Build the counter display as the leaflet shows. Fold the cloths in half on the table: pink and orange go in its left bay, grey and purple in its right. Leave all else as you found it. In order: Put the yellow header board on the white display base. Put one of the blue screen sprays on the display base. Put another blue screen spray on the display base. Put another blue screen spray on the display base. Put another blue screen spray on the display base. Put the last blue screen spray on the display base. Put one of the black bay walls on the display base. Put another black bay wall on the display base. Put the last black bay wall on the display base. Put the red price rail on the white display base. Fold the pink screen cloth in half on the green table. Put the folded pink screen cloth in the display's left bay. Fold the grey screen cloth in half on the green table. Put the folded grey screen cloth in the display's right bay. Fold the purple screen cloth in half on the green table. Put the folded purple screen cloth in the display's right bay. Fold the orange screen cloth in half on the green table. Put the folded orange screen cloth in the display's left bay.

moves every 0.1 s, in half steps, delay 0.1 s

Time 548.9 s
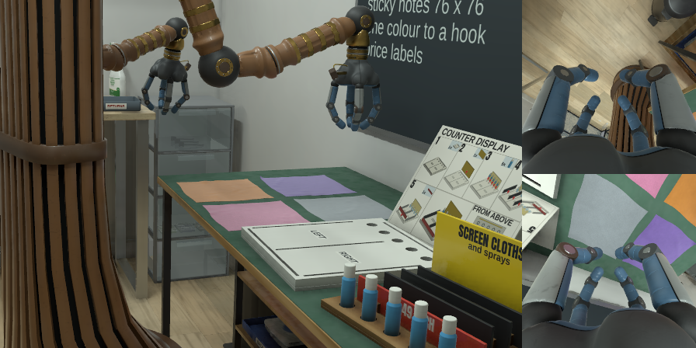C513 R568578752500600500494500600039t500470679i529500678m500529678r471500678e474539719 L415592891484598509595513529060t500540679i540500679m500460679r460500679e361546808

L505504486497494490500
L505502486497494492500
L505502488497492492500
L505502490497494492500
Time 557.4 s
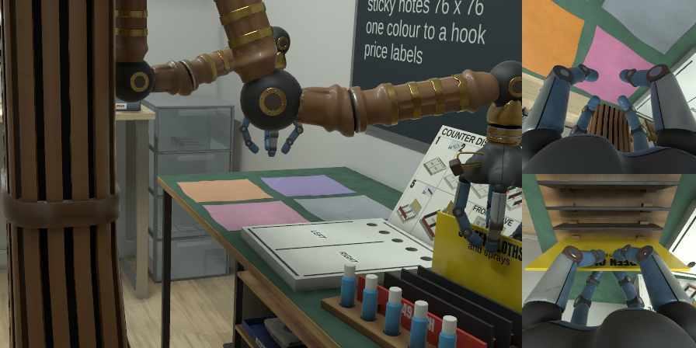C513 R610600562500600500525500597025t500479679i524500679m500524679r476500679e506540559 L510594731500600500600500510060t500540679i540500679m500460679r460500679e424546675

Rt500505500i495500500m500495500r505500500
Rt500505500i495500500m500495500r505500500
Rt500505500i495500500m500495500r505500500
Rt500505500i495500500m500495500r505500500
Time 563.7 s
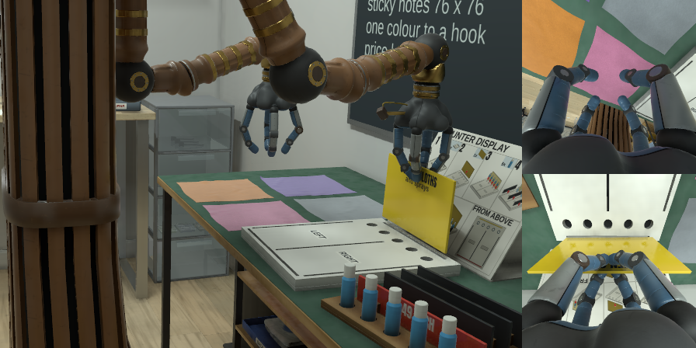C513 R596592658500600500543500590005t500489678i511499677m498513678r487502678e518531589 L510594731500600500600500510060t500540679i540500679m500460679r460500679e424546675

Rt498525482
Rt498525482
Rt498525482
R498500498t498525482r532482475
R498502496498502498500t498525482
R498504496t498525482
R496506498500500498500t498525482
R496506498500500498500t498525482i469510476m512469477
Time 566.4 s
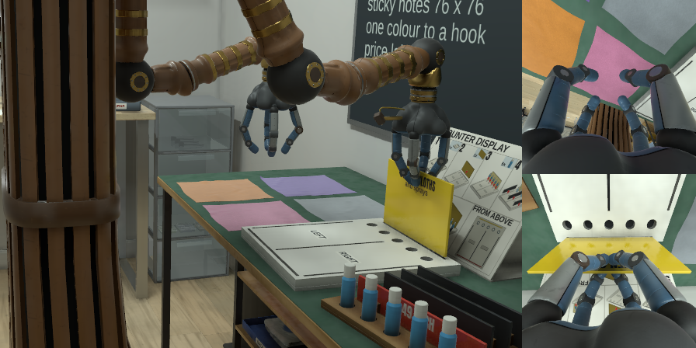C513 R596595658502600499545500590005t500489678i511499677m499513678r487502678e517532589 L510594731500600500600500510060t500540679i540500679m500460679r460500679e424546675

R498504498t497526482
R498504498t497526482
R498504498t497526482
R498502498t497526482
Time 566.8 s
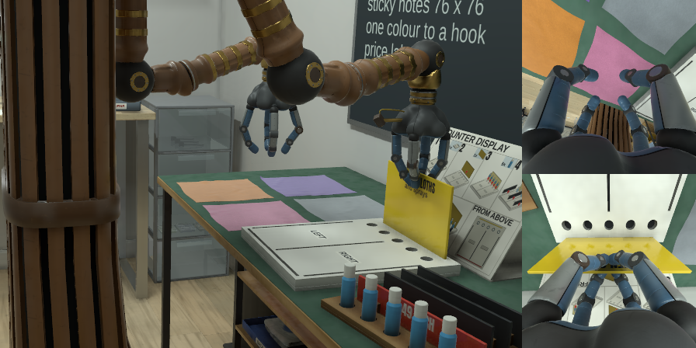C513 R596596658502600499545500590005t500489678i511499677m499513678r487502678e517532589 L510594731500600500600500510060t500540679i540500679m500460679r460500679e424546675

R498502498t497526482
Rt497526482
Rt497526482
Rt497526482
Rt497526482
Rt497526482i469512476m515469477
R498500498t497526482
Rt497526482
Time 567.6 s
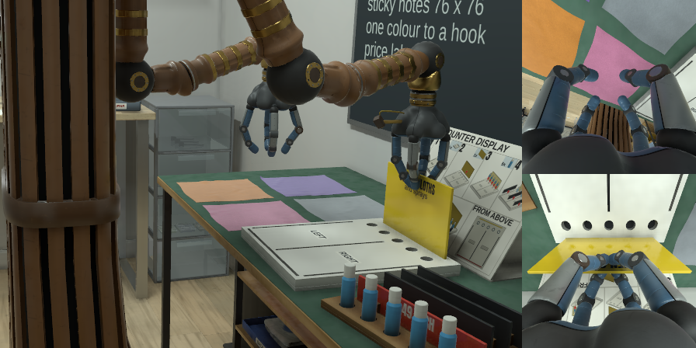C513 R595597658502600499545500590005t500489678i511499677m499513678r487502678e517532588 L510594731500600500600500510060t500540679i540500679m500460679r460500679e424546675

R498502498t497526481
R498506498t497526481
R498508498t497526481
R498506498t497526481
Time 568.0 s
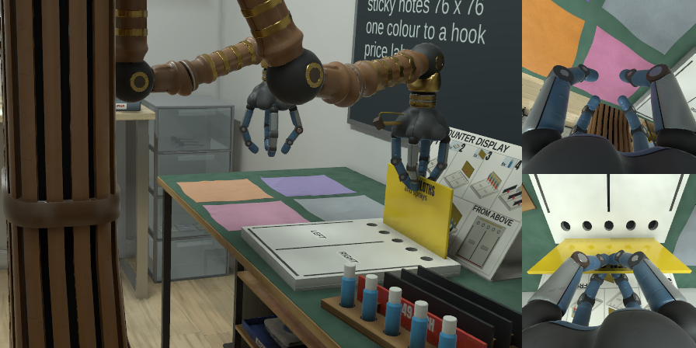C513 R595598658502600499545500590005t500489678i511499677m499513678r487502678e517532589 L510594731500600500600500510060t500540679i540500679m500460679r460500679e424546675

R498504498t497526481
R498504498t497526481
Rt497526481
R498500498t497526481
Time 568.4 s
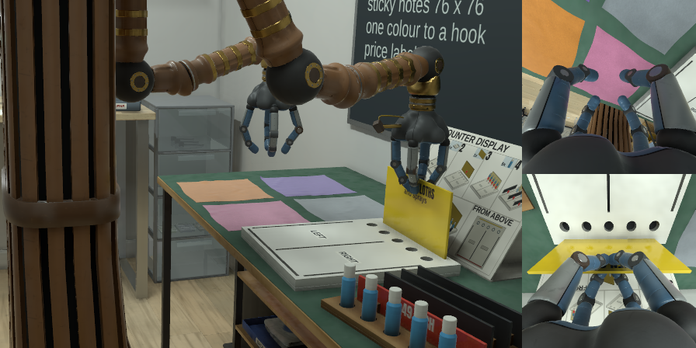C513 R595599658502600499545500590005t500489678i511499677m499513678r487502678e517532589 L510594731500600500600500510060t500540679i540500679m500460679r460500679e424546675

Rt497526481
Rt497526481m516469476
Rt497526481i469513475
Rt497526481
R500500498t497526481
R500502498t497526481
R498502498t497526481
R498504498t497526481
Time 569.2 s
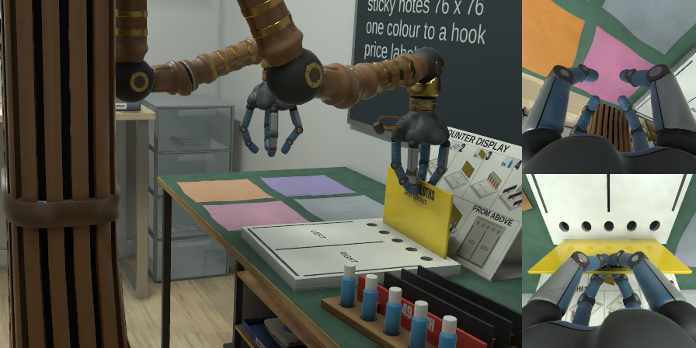C513 R596600658502600499545500590005t500489678i511499677m499513678r487502678e517532589 L510594731500600500600500510060t500540679i540500679m500460679r460500679e424546675

R498506498t497526481
R498508498t497526482r531481476
Rt497526482
R496510498t497526482
Rt497526481
Rt496526482
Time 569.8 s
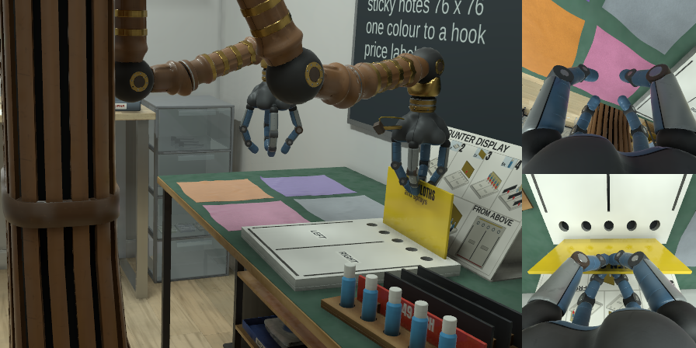C513 R596600658502600499545500590004t500489678i511499677m499513678r487502678e517532589 L510594731500600500600500510060t500540679i540500679m500460679r460500679e424546675

Rt496526482
Rt496526482
Rt496526482
R496508498t496526481m517469476
R496506498t496526481
R496502498t496526481
R496500498t496526481i469514475
R498498498t496526481
R498496498t496526481
R498494498t496526482
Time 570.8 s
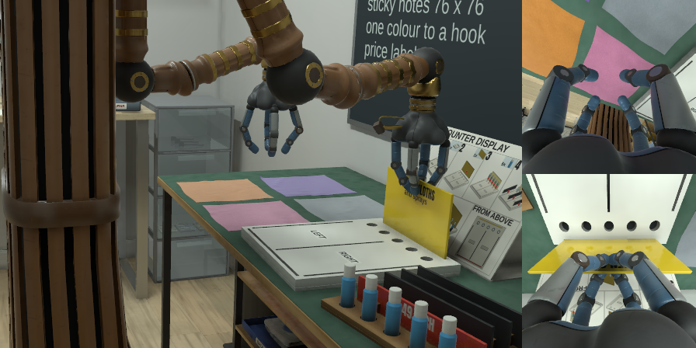C513 R596600658502600499545500590005t500489678i511499677m499513678r487502678e517532589 L510594731500600500600500510060t500540679i540500679m500460679r460500679e424546675

Rt496526482
R498496498t496526481
Rt496526481
Rt496526481
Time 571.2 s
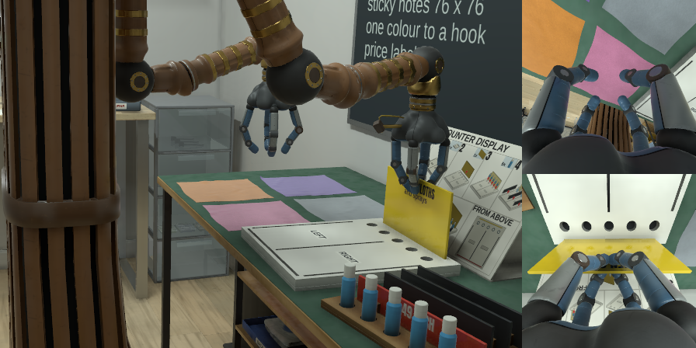C513 R596599658502600499545500590005t500489678i511499677m499513678r487502678e517532589 L510594731500600500600500510060t500540679i540500679m500460679r460500679e424546675

Rt496526481
Rt496526481
R498500498t496526481
R498502498t496526482
R498504498t496526482
Rt496526481
Rt496526481
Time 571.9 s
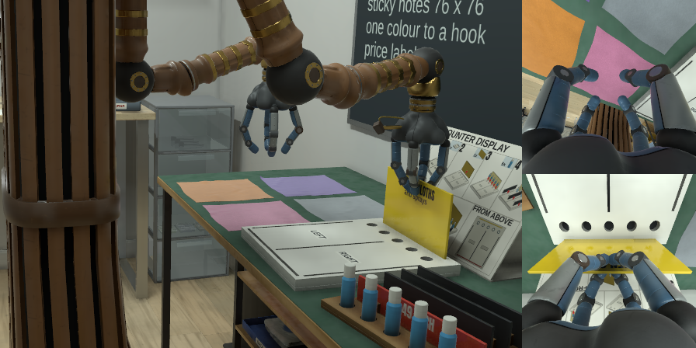C513 R596600658502600499545500590005t500488678i511499677m498514678r486502678e517532589 L510594731500600500600500510060t500540679i540500679m500460679r460500679e424546675

Rt496526481
Rt496526481i469515475
Rt496526481
Rt498514492i482505489m508482489r518490489
Rt500499500i499500500m500499500r501500500
R498502498i501500500m500501500r499500500
Rt500499499i501501499m501501499r499500499
Rt500499499i502501499m501502499r499499499
Rt500498500i503501500m501502500r498499500
Rt500490500i510501500m502509500r491498500
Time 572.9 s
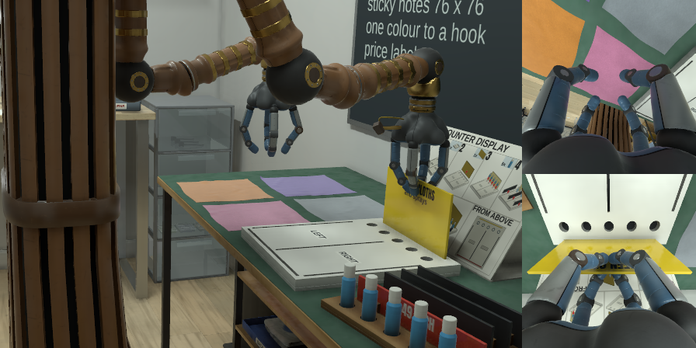C513 R596600658502600499545500590011t500486678i514499677m498516678r484503678e517532589 L510594731500600500600500510060t500540679i540500679m500460679r460500679e424546675

R498498498t500482500i518502501m503517500r483497500
Rt500484501m502515501r484498501
Rt500492500m500509501r491499501
Rt500498500i504500501m500502501
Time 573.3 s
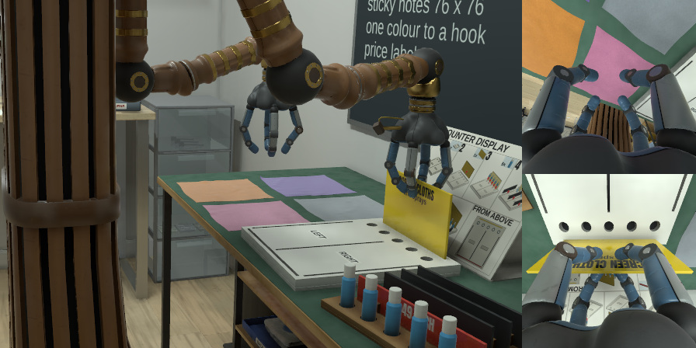C513 R595600658502600499545500590043t500468679i530500678m500531678r469500678e517532589 L510594731500600500600500510060t500540679i540500679m500460679r460500679e424546675

hold
hold
hold
hold
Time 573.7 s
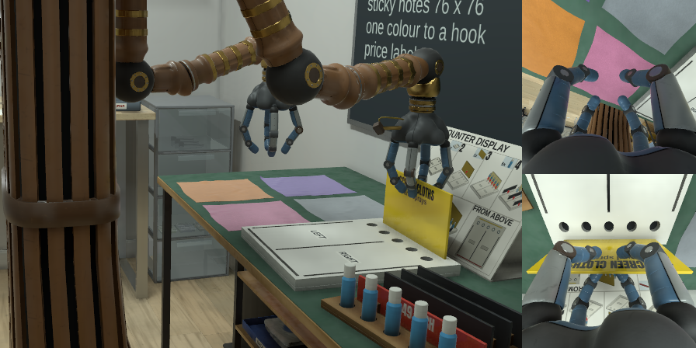C513 R595600658502600499545500590044t500468678i532500678m500532679r468500678e517532589 L510594731500600500600500510060t500540679i540500679m500460679r460500679e424546675

hold
hold
hold
hold
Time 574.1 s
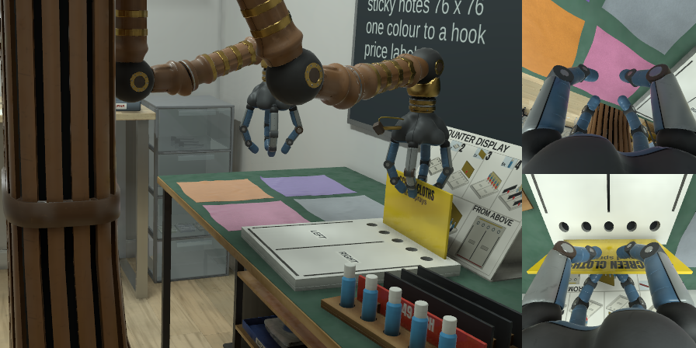C513 R595600658502600499545500590044t500468678i532500678m500532679r468500678e517532589 L510594731500600500600500510060t500540679i540500679m500460679r460500679e424546675

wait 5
R498490498
R498480498
R498472498
R498464498
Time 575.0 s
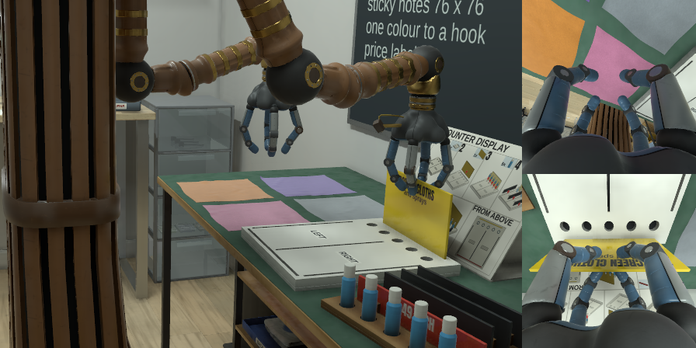C513 R595598658502600499545500590044t500468678i532500678m500532679r468500678e517532588 L510594731500600500600500510060t500540679i540500679m500460679r460500679e424546675

R496458494500498498500
R493456487
R484466471502498496500
R477476456505496492500
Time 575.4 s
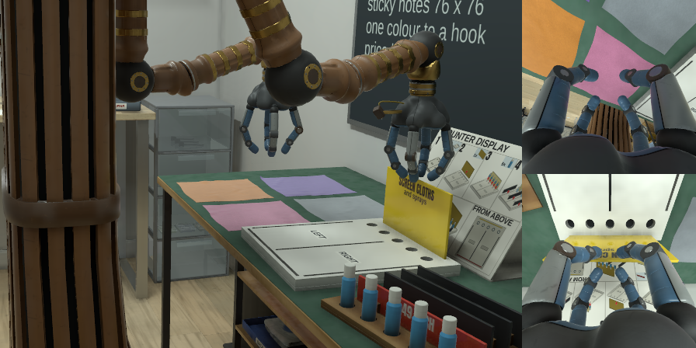C513 R595590657503600499544499590044t500468678i532500678m500532679r468500678e516532587 L510594731500600500600500510060t500540679i540500679m500460679r460500679e424546675

R470488442505494490500
R465496431505494490500
R463502429507494488500
R465502431505492488500
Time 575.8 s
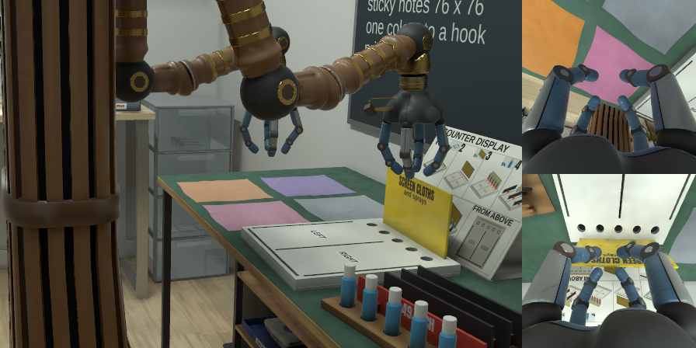C513 R588586643511599504539492592044t500468678i532500678m500532679r468500678e498541576 L510594731500600500600500510060t500540679i540500679m500460679r460500679e424546675

R463502431505492488500
R465502431505494488500
R463502431505494488500
R465502429505494488500
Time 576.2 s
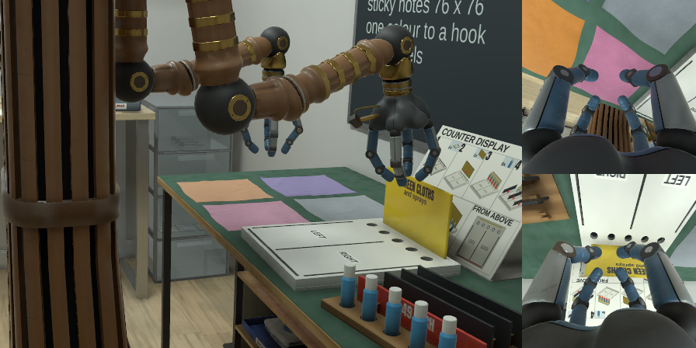C513 R581586631519598509534485593044t500468678i532500678m500532679r468500678e483545570 L510594731500600500600500510060t500540679i540500679m500460679r460500679e425546675

R465502429505494488500
R463502431505494488500
R463504431505494488500
R465506431507494488500
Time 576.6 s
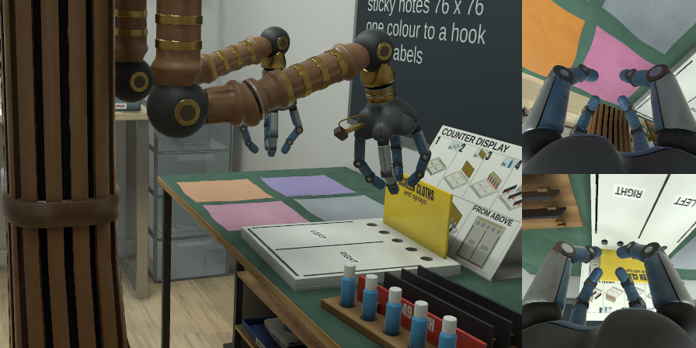C513 R574587616527595515527478594044t500468678i532500678m500532679r468500678e463546564 L510594731500600500600500510060t500540679i540500679m500460679r460500679e425546675

R465510433507492488500
R465514433505492488500e415482490
R467518433507494488500
R467522435507494488500e425478478
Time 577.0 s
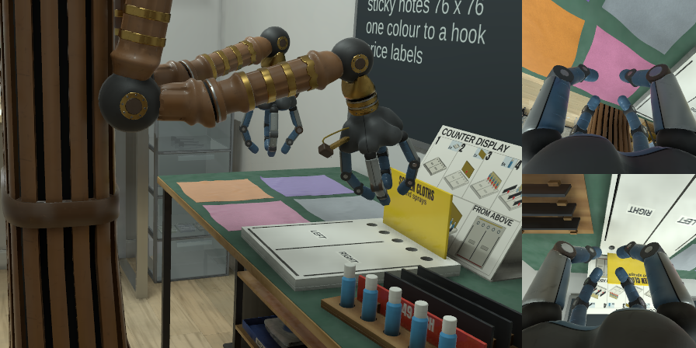C513 R566589601534592521519471594044t500468678i532500678m500531679r468500678e443543560 L510594731500600500600500510060t500540679i540500679m500460679r460500679e425546675

R465524433507492488500e435478463
R465522433507492488500e438476467
R467522433509492489500
R467524433509492489500
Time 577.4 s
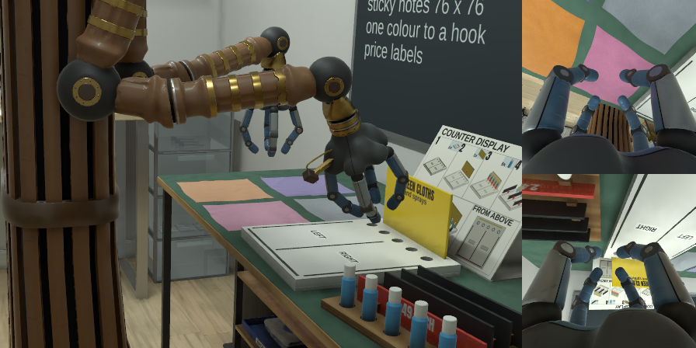C513 R559594587540587528511465593044t500468678i532500678m500531679r468500678e427537555 L510594731500600500600500510060t500540679i540500679m500460679r460500679e425546675

R467524433507494488500
R467524437507494490500
R468522443507494490500
R474518448507494490500
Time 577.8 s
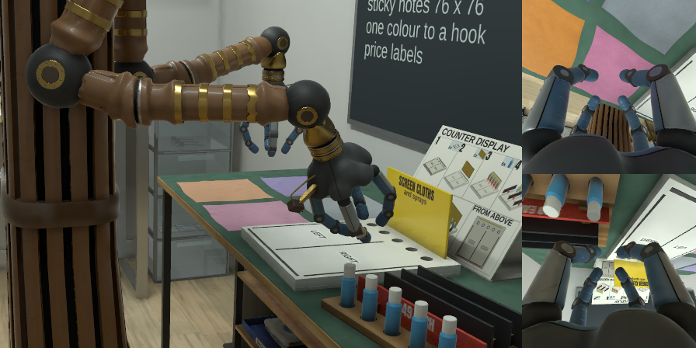C513 R552599573545582536503459591044t500468678i532500678m500531679r468500678e417532550 L510594731500600500600500510060t500540679i540500679m500460679r460500679e425546675

R477516456505494492500
R481512464502496494500
R486508475502498496500
R489506483502498498500
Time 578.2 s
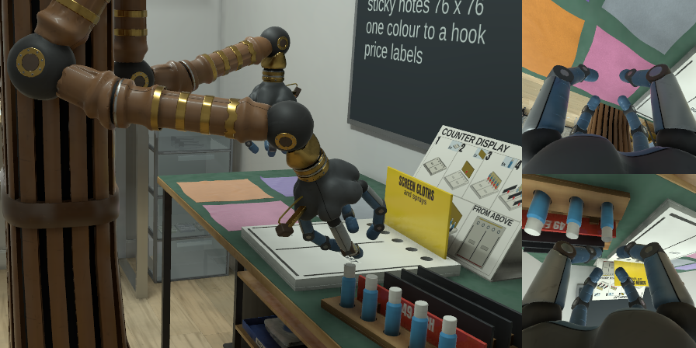C513 R547603562548577541496455589044t500468678i532500678m500531679r468500678e411528545 L510594731500600500600500510060t500540679i540500679m500460679r460500679e425546675

R493504491
hold
hold
hold
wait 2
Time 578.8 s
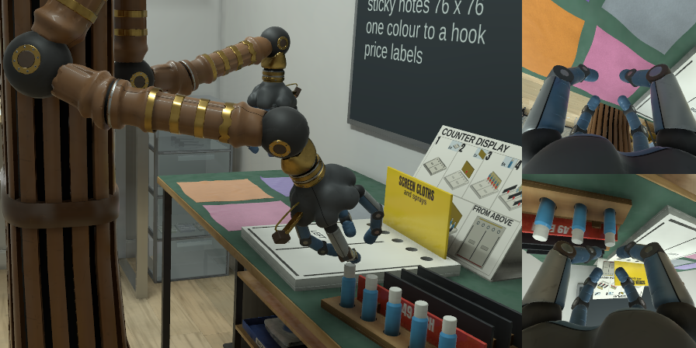C513 R546603561548577542495455589044t500468678i532500678m500531679r468500678e411528545 L510594731500600500600500510060t500540679i540500679m500460679r460500679e425546675

R498500502
hold
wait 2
R496504500
R496510500
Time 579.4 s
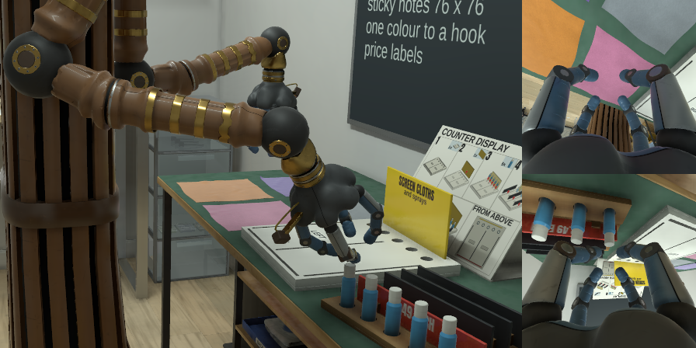C513 R546604561548577542495455589044t500468678i532500678m500531679r468500678e411528545 L510594731500600500600500510060t500540679i540500679m500460679r460500679e425546675

R496516500
R496520500500500498500e501502508
R496526500
R498532500
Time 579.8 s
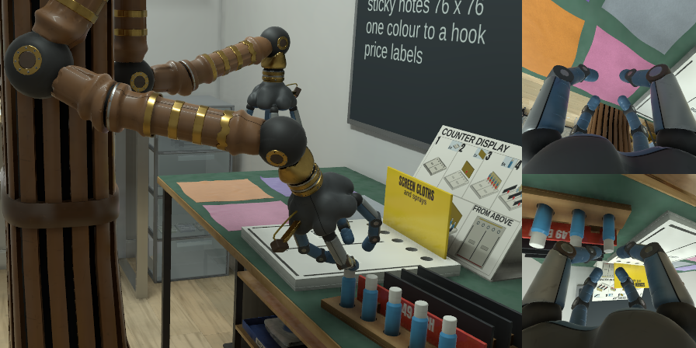C513 R545608561549576542495455589044t500468678i532500678m500531679r468500678e411528545 L510594731500600500600500510060t500540679i540500679m500460679r460500679e425546675

R498534500
R498532500
R498528500
R498524500
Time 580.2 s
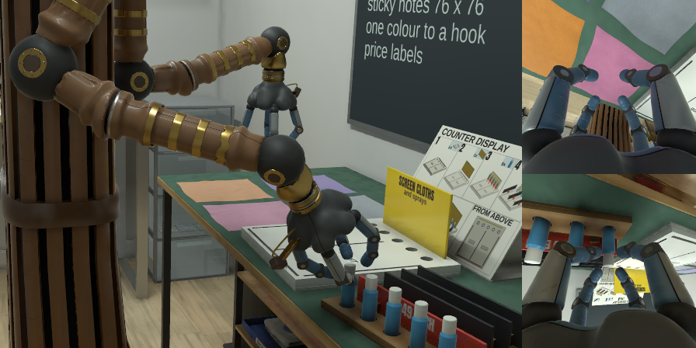C513 R545615561549576542495454589044t500468678i532500678m500531679r468500678e413529545 L510594731500600500600500510060t500540679i540500679m500460679r460500679e425546675

R498518500
R498512498
R498504498
hold
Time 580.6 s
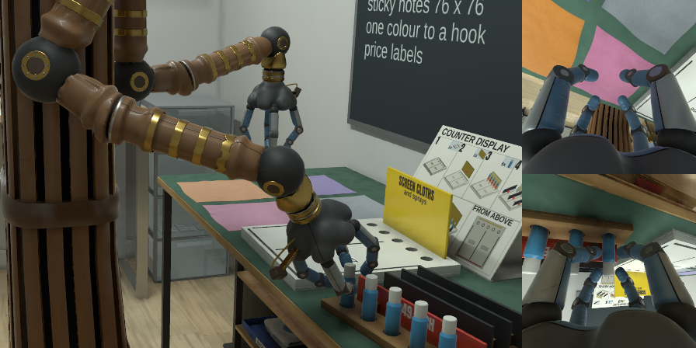C513 R545619561549576542495455589044t500468678i532500678m500531679r468500678e414530545 L510594731500600500600500510060t500540679i540500679m500460679r460500679e425546675

hold
Rt500504500i496500500m500495500r504500500
hold
R498500500t500504500i496500500m500495500r504500500
Rt500504500i496500500m500495500r504500500
Rt500504500i496500500m500495500r504500500
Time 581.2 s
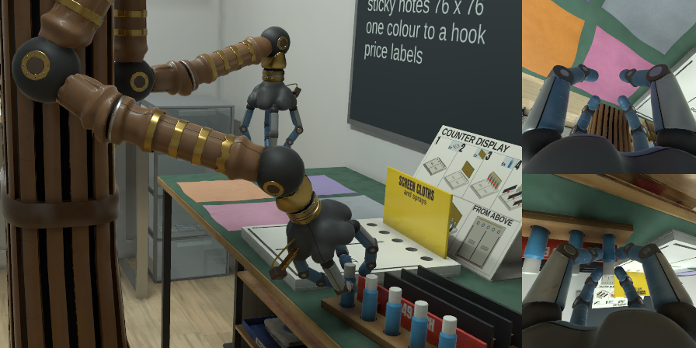C513 R545619561549576542495455589035t500472678i529500679m500527679r471500678e414530545 L510594731500600500600500510060t500540679i540500679m500460679r460500679e425546675

Rt500504500i495500500m500495500r504500500
Rt500504500i495500500m500495500r504500500
Rt500504500i495500500m500495500r504500500
Rt500499500i498500500m500499500r505500500
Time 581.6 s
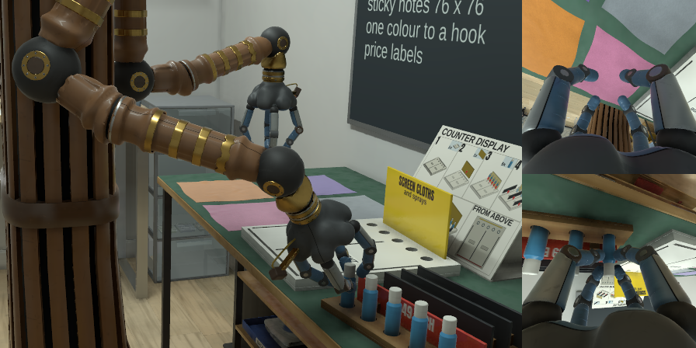C513 R545619561549576542495455589026t500476679i524500679m500522679r476500679e414530545 L510594731500600500600500510060t500540679i540500679m500460679r460500679e425546675

Ri500499500r505500500
Rt500504498i495499497m500494497r503500498
Rt500508497i490500495m500489495r507500495
Rt500508497i488500494m500487494r509500494
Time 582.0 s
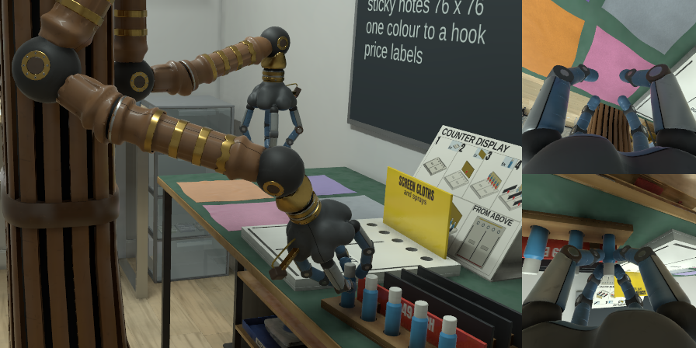C513 R545619561549576542495455589025t500476679i523500679m500521680r479500679e414530545 L510594731500600500600500510060t500540679i540500679m500460679r460500679e425546675

hold
R498498500m500489495
Rt500507497
Rr508501496
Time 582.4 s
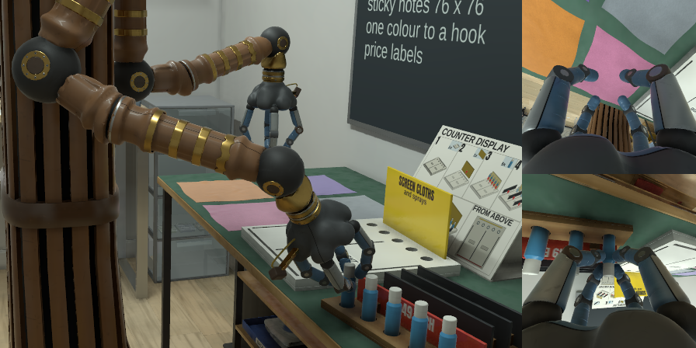C513 R545619561549577542495455589022t500478679i522500679m500519679r479499678e414530545 L510594731500600500600500510060t500540679i540500679m500460679r460500679e425546675

hold
Rt500506497i491499496m499492496r506501497
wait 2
R498490500
R498482500
R498472500
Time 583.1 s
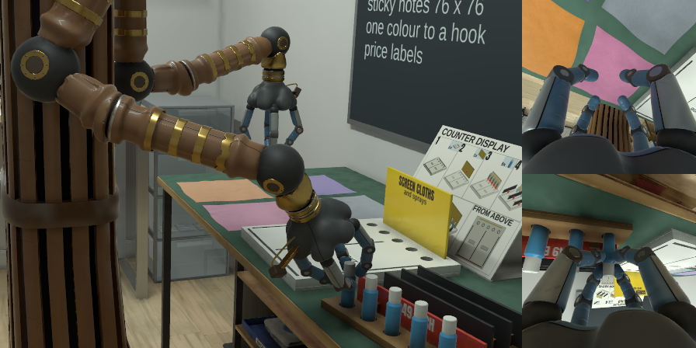C513 R545618561549577542495455589022t500478679i522500679m500519679r479499678e414530545 L510594731500600500600500510060t500540679i540500679m500460679r460500679e425546675

R500464500
R498454500
R500446502e490494505
R504444506
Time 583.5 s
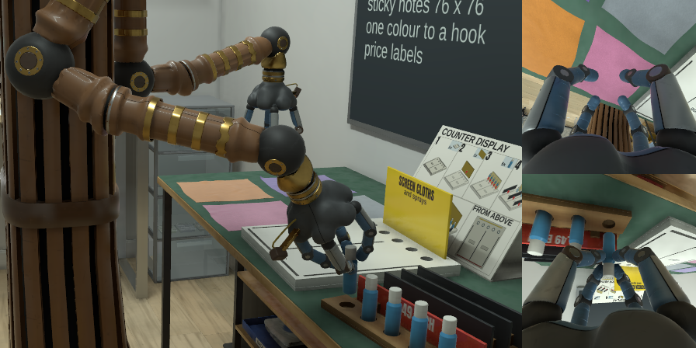C513 R545609561549577542495455589022t500478679i522500679m500519679r479499678e412528545 L510594731500600500600500510060t500540679i540500679m500460679r460500679e425546675

R509448515502502500500t500507496i490499495m500490495r507502497
R518462527502506500500t500508496
R527478538500506500500i489499495m500489494r508502496
R536492549500508500500e522514498
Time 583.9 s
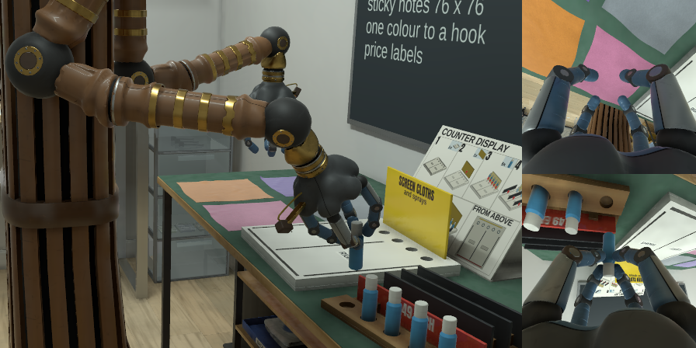C513 R549600566550577541498454589021t500478678i522500679m500519679r479500678e411528547 L510594731500600500600500510060t500540679i540500679m500460679r460500679e425546675

R540500557500510500500e529516494
R540504561500510498500t500509496i489499494
R542502561500510498500i488498494m499488494r508502496
R542502559500510500500
